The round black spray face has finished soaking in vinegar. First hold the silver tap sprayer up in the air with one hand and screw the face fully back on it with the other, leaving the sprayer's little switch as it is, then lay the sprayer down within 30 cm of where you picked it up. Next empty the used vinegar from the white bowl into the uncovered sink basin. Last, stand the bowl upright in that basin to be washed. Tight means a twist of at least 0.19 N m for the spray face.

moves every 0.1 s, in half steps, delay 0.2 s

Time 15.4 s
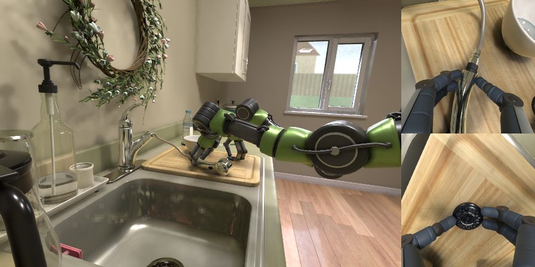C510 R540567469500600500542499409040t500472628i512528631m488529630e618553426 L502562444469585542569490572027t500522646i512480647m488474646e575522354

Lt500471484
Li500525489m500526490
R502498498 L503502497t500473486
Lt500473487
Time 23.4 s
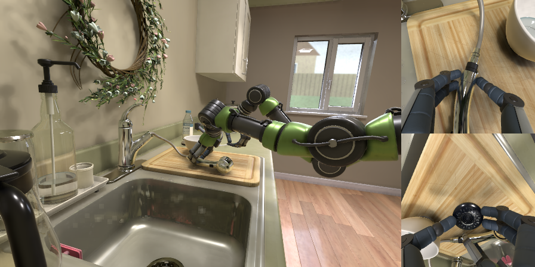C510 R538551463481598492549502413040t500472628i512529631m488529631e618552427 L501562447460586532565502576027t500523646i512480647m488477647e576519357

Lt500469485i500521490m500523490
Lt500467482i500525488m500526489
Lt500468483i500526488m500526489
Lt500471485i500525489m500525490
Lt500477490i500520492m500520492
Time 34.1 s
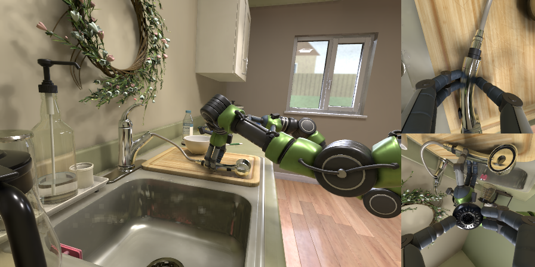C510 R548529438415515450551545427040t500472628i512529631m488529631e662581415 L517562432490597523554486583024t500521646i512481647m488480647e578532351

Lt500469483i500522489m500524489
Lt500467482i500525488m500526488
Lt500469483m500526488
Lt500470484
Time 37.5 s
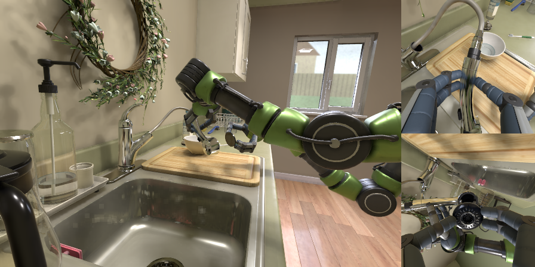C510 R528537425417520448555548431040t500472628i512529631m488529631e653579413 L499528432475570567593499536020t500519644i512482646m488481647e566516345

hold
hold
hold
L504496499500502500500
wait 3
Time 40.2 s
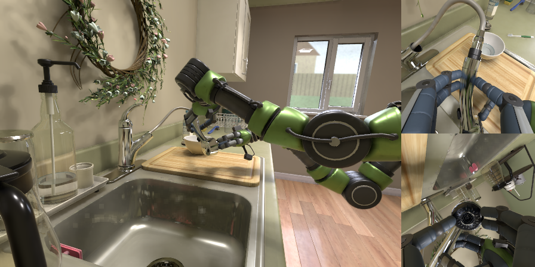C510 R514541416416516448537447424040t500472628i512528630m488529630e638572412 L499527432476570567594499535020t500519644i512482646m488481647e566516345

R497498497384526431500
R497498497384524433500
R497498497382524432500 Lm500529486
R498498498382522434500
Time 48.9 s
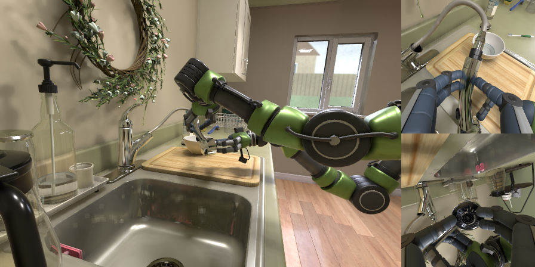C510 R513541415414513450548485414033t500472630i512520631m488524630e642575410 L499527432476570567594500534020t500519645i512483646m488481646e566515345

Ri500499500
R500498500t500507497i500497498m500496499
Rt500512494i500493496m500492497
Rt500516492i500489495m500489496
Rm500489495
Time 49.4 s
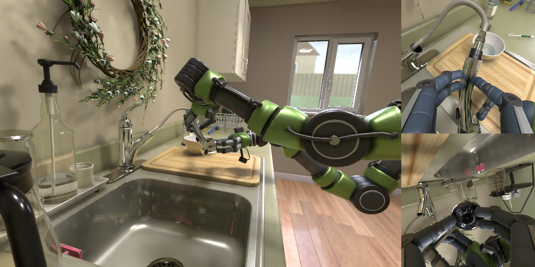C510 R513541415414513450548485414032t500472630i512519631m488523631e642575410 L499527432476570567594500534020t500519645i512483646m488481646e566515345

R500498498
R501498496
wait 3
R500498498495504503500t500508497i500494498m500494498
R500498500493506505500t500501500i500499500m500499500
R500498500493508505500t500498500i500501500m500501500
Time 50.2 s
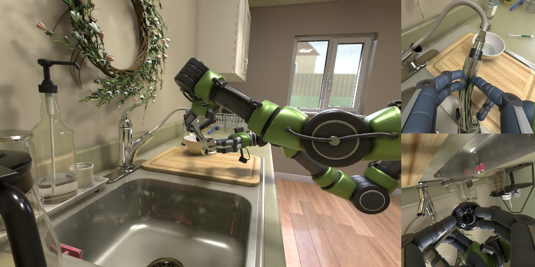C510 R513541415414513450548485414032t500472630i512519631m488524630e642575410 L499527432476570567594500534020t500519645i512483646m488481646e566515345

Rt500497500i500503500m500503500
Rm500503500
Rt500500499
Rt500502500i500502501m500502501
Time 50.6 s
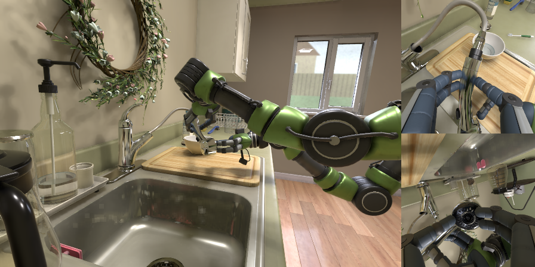C510 R513541415412509453545483413035t500470630i512520630m488525630e644575409 L499527432476570567594500534020t500519645i512483646m488481646e566515345

Rt500502500m500502501
Rt500505500i500501501m500496501
Rt500505500
Rt500505500m500501501
Rt500505500
Rt500505500
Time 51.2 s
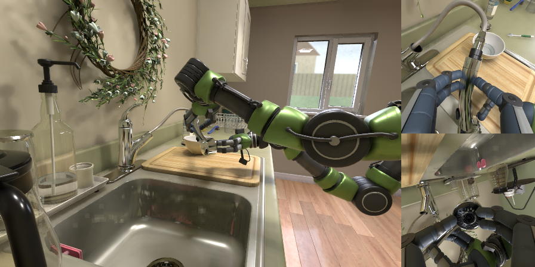C510 R513541415412509453545483412032t500474629i512521630m488525630e644575409 L499527432476570567594500534020t500519645i512483646m488481646e566515345

Rt500505500
Rt500505500
Rt500505500
Rt500505500
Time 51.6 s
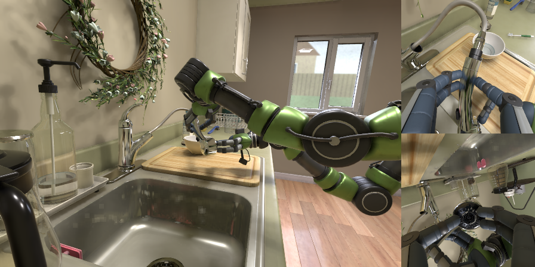C510 R513541415412509453545483412028t500479629i512522630m488526630e644575409 L499528432476570567594500534020t500519645i512483646m488481646e566515345

Rt500501500
Rt500505497i500495498m500495498
Rt500503498i500496499m500496499
hold
Rt500504498
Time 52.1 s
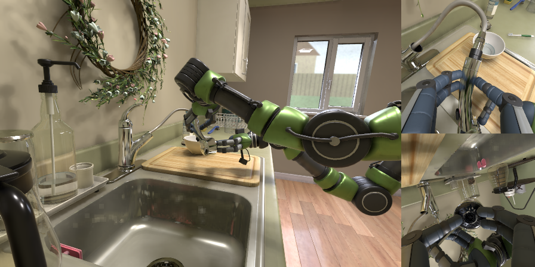C510 R513541415412509453545483412026t500482630i512522631m488527630e644575409 L499528432476571567594500534020t500519645i512483646m488481646e566515345

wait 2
R501498496477500491500
R501500494451502479500
R501500494419504461500
R501500494395506446500
R501500494381508436500
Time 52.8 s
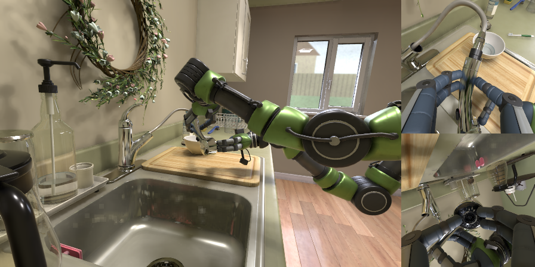C510 R513541415412508453544472414026t500481630i512522631m488527631e643575409 L499528432476571567594500534020t500519645i512483646m488481646e566515345

R501500494376508431500
R501498494375508429500
R503498495375508429500
R503496495375508429500
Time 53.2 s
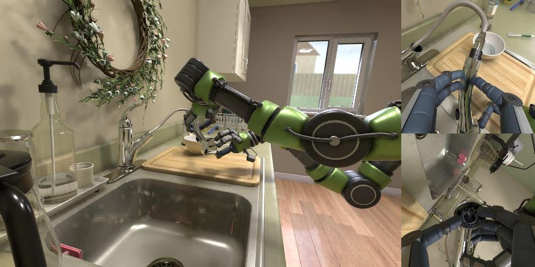C510 R513541415412505452523417449026t500482629i512522631m488527631e636571413 L499528432476571567594500534020t500519645i512483646m488481646e566515345

R503496495375506429500
R503496497374506431500
R503496497372506430500 Lt500472487m500530484
R503496497372508430500
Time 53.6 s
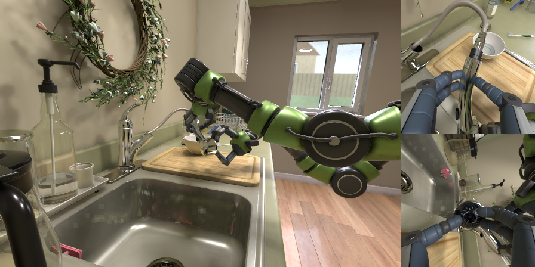C510 R513541414412506453484403518026t500482629i512522631m488527631e630565419 L499528432476571567594500534020t500519645i512483646m488481646e566515345

R502496498372508430500
R502494498372508430500
R500496498374506431500
R500496498388506440500
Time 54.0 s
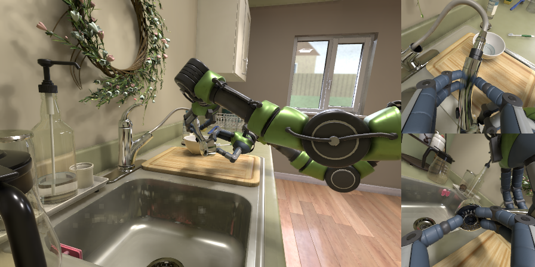C510 R513541414412506453457450575023t500483628i512519630m488527631e628563423 L499528432476570567594500534020t500519645i512483646m488481646e566515345

R500496500410504453500m500496499
R500496500441502470500t500503499
hold
hold
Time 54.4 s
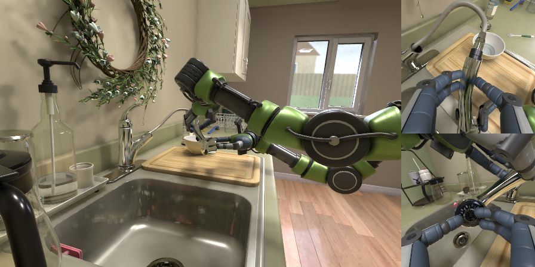C510 R513540414412507453455520587021t500483628i512518629m488525630e631565423 L499527432476570567594500534020t500519645i512483646m488481646e566515345

hold
hold
R505494507502496498500t500503499
R510494512505490497500t500499500i500502501m500501500
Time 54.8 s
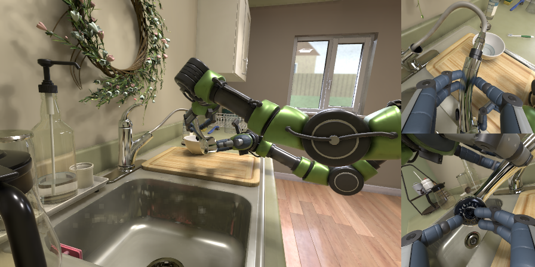C510 R514541414413506452456534583021t500483628i512518629m488523630e632566422 L499527433476570567594500534020t500519645i512483646m488481646e566515345

R514494520507484495500t500493501i500506501m500503501
R518494522511482496500t500489501i500509501m500505501
R518494520525482506500t500490501i500509501
R515496514543482520500t500492500
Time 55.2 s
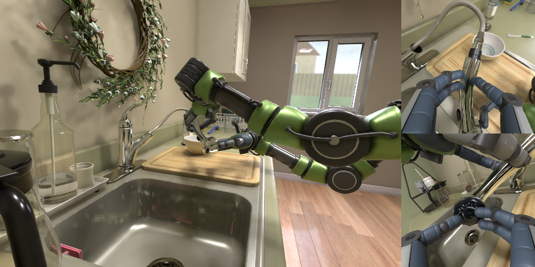C510 R515541415415509448453533582024t500481629i512519630m488524630e630564424 L499527432476570567594499534020t500519645i512483646m488481646e566515345

R511496507563482541500t500497500i500502500
R506498501580482555500 Li500524489m500527486
R504496499592484566500
R502498498593484568500
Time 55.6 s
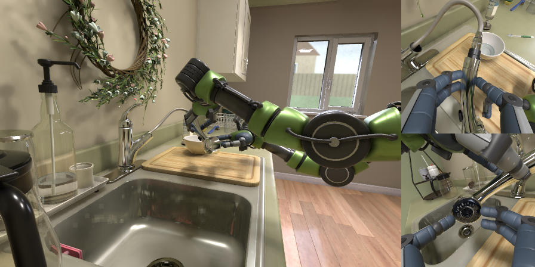C510 R517540418420513442443511581040t500470630i512528630m488528631e627560428 L499527432476571567594499535020t500520645i512483645m488482645e566516345

R502496498583486560500
R502498498567488548500
R505498497544492530500
hold
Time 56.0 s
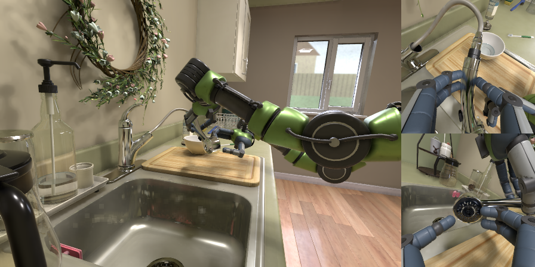C510 R517540418420512441444451566040t500471630i512528630m488528631e624558428 L499527432476570567594499535020t500520645i512483645m488482645e566516345

R502498498
hold
hold
hold
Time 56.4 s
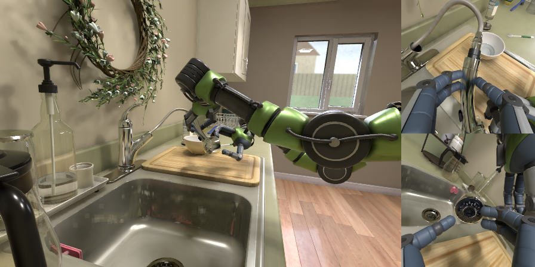C510 R517540418420513441449432553040t500471630i512528630m488528631e624558428 L499527432476570567594499535020t500520645i512483645m488482645e566516345

R500494492496500501500
R495494485491502504500
R490496479488510506500 Lt500470485m500527487
R486498478488518506500
R486498480490520506500
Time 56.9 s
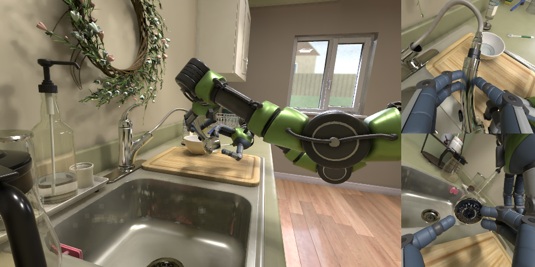C510 R517540417420512441450433555040t500471630i512528630m488528631e624558427 L499527432476570567594499535020t500520645i512483645m488482645e566516345

R487500483492518506500
R492500488495512505500
Ri500501501
hold
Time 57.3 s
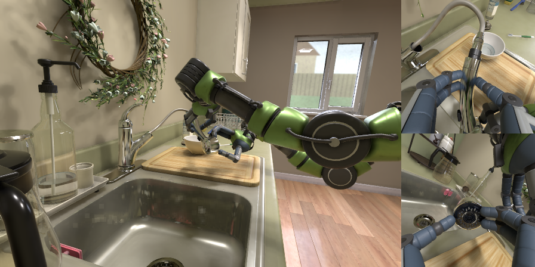C510 R514540415414506449458435563040t500471630i512527630m488528630e627562424 L499527432476570567594499535020t500520645i512483645m488482645e566516345

hold
hold
R499500496500498498500t500501500
R497500497500496498500
R497502497500494498500
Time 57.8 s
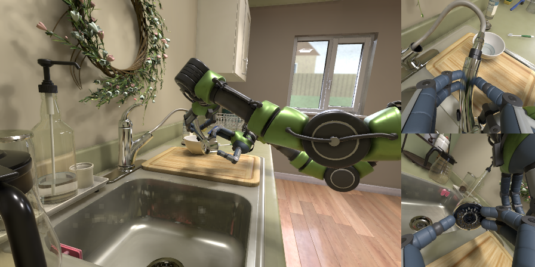C510 R514540414413504451461435565040t500471630i512527630m488528630e628563423 L499528432476571567594499534020t500520645i512483645m488481646e566515345

R497502497500492498500
hold
R498500498i500502501
hold
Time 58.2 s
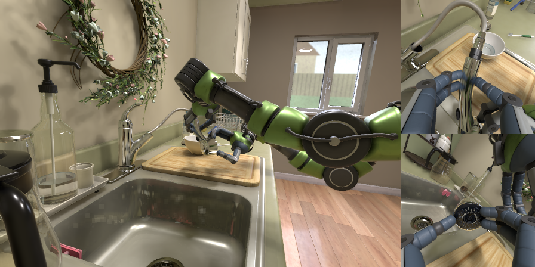C510 R513540414414505449459435564039t500472630i512527630m488528630e627562424 L499528432476570567594499534020t500519645i512483645m488481646e566515345

Ri500502502
Rt500504500i500497501m500496501
Rt500505500i500496501
Rt500505500i500495500m500495500
Rt500499500i500495500m500495500
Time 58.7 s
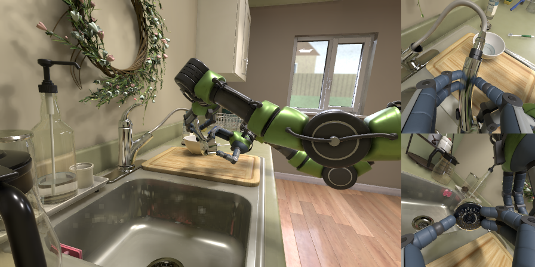C510 R513541414415505448458435564038t500472630i512527630m488528630e627561424 L499528432476570567594500534020t500519645i512483645m488481646e566515345

Ri500495500m500495500
Ri500495500m500495500
Ri500495500m500495500
Ri500499500m500495500
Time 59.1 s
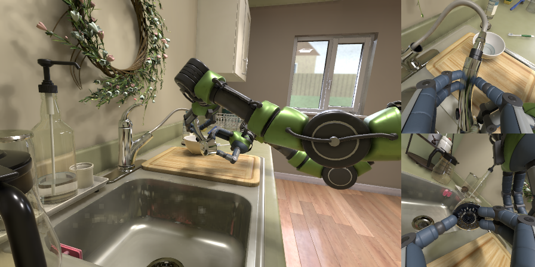C510 R513540414415505448458435564033t500473630i512523631m488524630e626561424 L499528432476571567594500534020t500519645i512483645m488481646e566515345

Rt500504498i500498499m500499499
Rt500510496i500495498m500495498
Rt500515493i500491496m500491497
Rt500516492i500489495m500489496
hold
R499498496
R498498498t500515492 Lt500471486m500530485
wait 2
R498498498493500494500
R498498498482500488500
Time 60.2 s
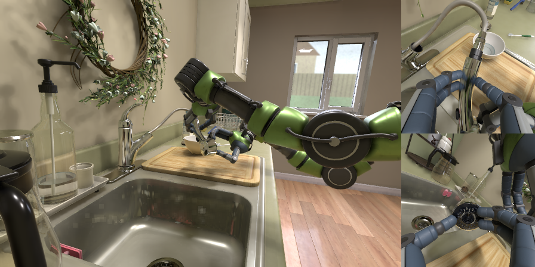C510 R513540415415505448458435564033t500473630i512522630m488522630e626561424 L499528432476570567594500534020t500519645i512483645m488481646e566515345

R498498498469502481500
R498500498461502475500
R500500498453502471500
R500500500452502469500
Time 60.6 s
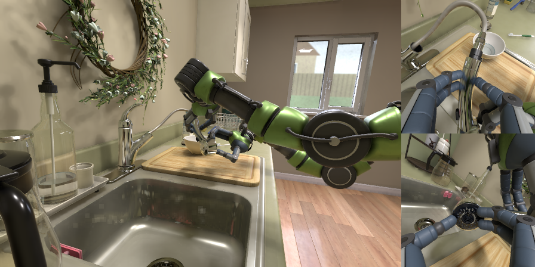C510 R513540414415505448455443568033t500473630i512522630m488522630e626561424 L499528432476571567594500534020t500519645i512483645m488481646e566515345

R500502500450502468500
R498502498450502468500
R498502498448502468500
R501500496450502468500t500510495i500493498
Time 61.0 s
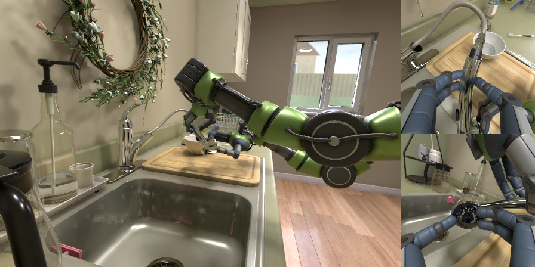C510 R513540415415505448449469581032t500472630i512521629m488522630e626561425 L499528432476571567594500534020t500519645i512483646m488481646e566515345

R501502494455500473500t500502501i500498501m500492498 L504492501502498500500
R503500495464500480500t500499503i500499502m500495500
R503502495476500486500t500496504i500502503m500497501
Rt500496504i500503503m500498501
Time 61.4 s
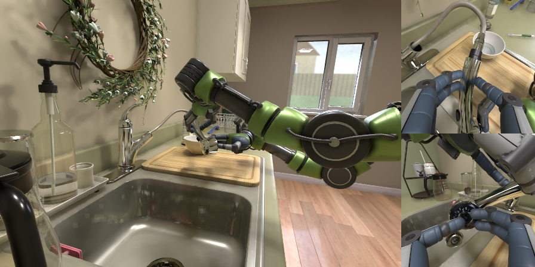C510 R512540415415506448448501586011t500487623i512511626m488517628e627561425 L499528432476571566594500534020t500519645i512483646m488481646e566516345

Rt500498502i500502502m500496500
hold
R502498498500500500500t500500501 L503496497500500500500i500523490
hold
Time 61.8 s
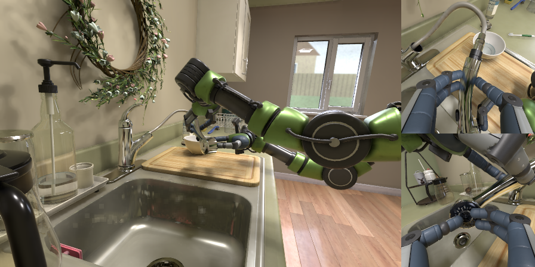C510 R512540415415505448449513585015t500483627i512512628m488518630e628562425 L499528432476571567594500534020t500519645i512483646m488481646e566516345

hold
Ri500500501m500496499 L504496499
hold
Rt500501500m500496499
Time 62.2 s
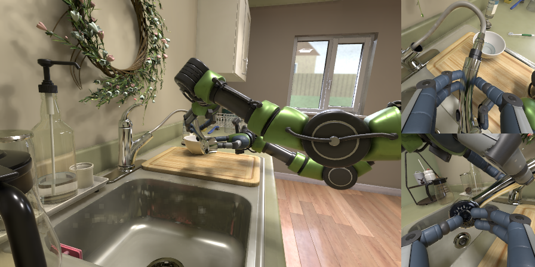C510 R513540415415505448449513585014t500483628i512512629m488517630e628562425 L499528432476571566594500534020t500519645i512483646m488481646e566515345

R506496499502496500500t500499500i500502500m500499499
R514496503504492499500t500494501i500508501m500505499
R521494507507488497500t500489502i500514502m500510500 L504496499
R526492510509484496500t500488502i500514501m500511500
R524492512521484505500t500490502
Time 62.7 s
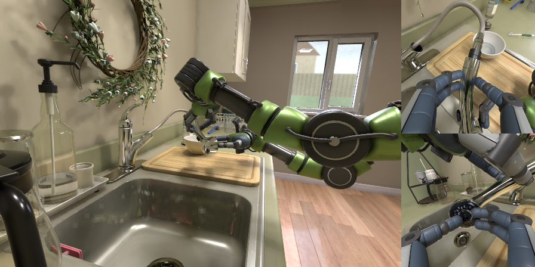C510 R514540416416506446447512584019t500481628i512516630m488518630e628561426 L499528432476571566594500534020t500519645i512483646m488481646e566515345

R520492511537484519500t500496500
R513494505557486537500t500499500i500502500
R508496502574486554500
R504496499577488558500
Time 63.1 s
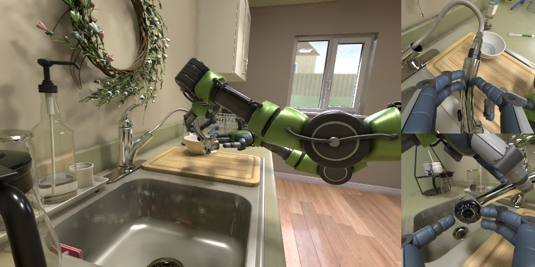C510 R517539418421510440440498580040t500471630i512527630m488528630e626559428 L499528432476571566594500534020t500519645i512483646m488482646e566516345

R505496497570490553500
R505498497549492538500
R504498499528496521500
R502498498
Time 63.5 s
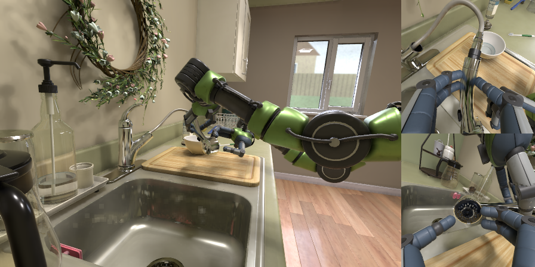C510 R518539418421510439443449565040t500471629i512528630m488528630e624557429 L499528432476571566594500534020t500519645i512483646m488482646e566516345

hold
hold
R495502493503502507500
R491506486503506513500
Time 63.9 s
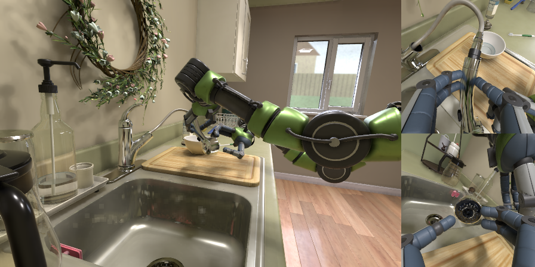C510 R518539418421511439446441560040t500471629i512528630m488528630e624557428 L499528432476571566594500534020t500519645i512483646m488482646e566516345

R484508480503510513500
R482506480504514511500
R482502480503514507500
R486500482501514504500
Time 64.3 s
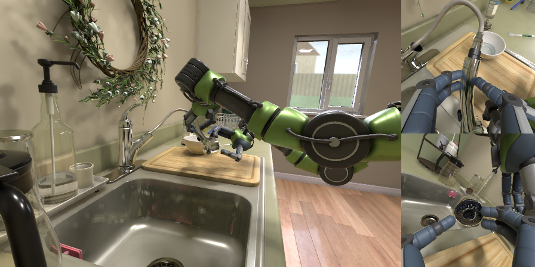C510 R516540416419507442452437560040t500471629i512528630m488528630e625559427 L499528432476571566594500534020t500519645i512483646m488482646e566516345

R490498488
R495498493500506502500
Rm500500501
hold
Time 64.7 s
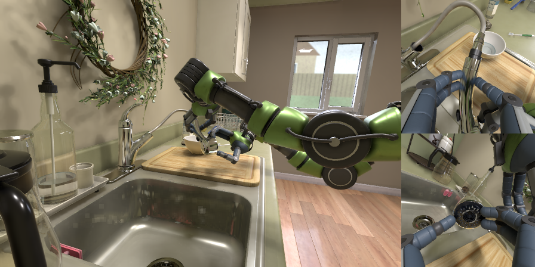C510 R513540414415505448458435563040t500471629i512527630m488527630e626561424 L499528432476571566594500534020t500519645i512483646m488481646e566516345

Ri500501501
Rt500504500i500497501m500497501
Rt500505500i500496501m500496501
R499500496t500505500i500496501m500495501
Rt500499500i500495500m500495500
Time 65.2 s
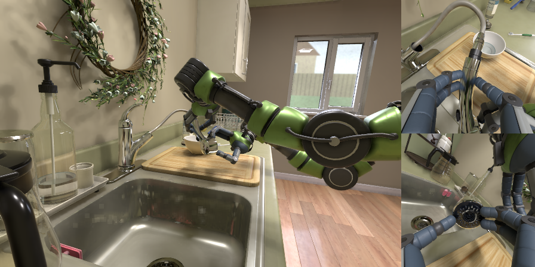C510 R513540414414505449459435564037t500472630i512526630m488526630e627562423 L499528432476571566594500534020t500519645i512483646m488481646e566515345

Ri500495500m500495500
Ri500495500m500495500
Ri500495500m500495500
Ri500495500m500495500
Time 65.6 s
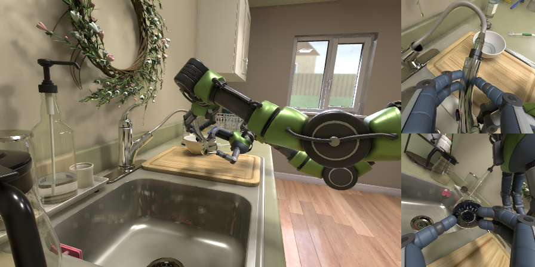C510 R513540414414505449459435564033t500472630i512522630m488523631e627561423 L499528431476571566594500534020t500519645i512483646m488481646e566515345

Ri500495500m500495500
Ri500501500m500495500
Ri500501500m500495500
Rt500503499i500498499m500498499
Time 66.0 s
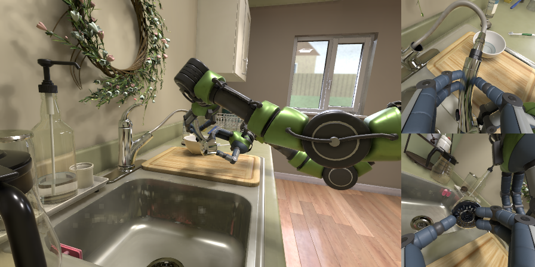C510 R513540414414505449459435564030t500472630i512520631m488518631e627561424 L499528431476571566594500534020t500519645i512483646m488481646e566515345

Rt500504498i500496499m500497499
hold
Rt500503499m500497499
hold
Rt500501500
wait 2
R501498494
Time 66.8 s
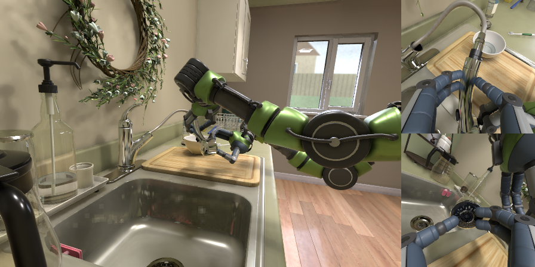C510 R512540414414505449459435564025t500476628i512519630m488518630e627561424 L499528431476571566594500534020t500519645i512483646m488481646e566516345

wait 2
R505498497i500499500m500499500
R509498498i500500501m500500501
R512498501500496498500t500498500i500502500m500502500
R516498504503494495500t500499500i500501500m500501500
R518498502503492495500t500498500i500501499m500501499
R517498498t500497500i500502499m500502499
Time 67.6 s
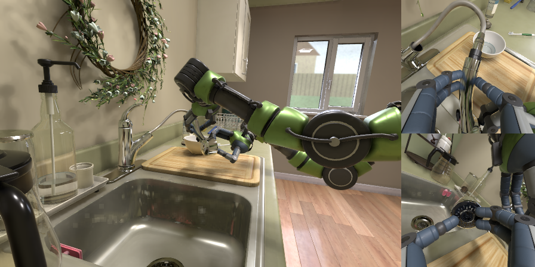C510 R513540414414505449458435564026t500476628i512520631m488519631e627561424 L499528431476571566594500534020t500519645i512483646m488481646e566516345

R508498494500498498500t500496500i500507499m500508499
R500498492500502502500t500497501i500507500m500508500
R492498490497508505500i500505500
R490500490496510507500i500501501
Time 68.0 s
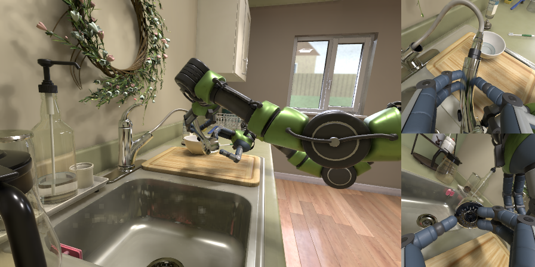C510 R515540414416508446455435561033t500473628i512523630m488522630e626561425 L499528432476571566594500534020t500519645i512483646m488482646e566516345

R490500490496508507500
R492498492m500503502
R495496493500502502500
Rm500504503
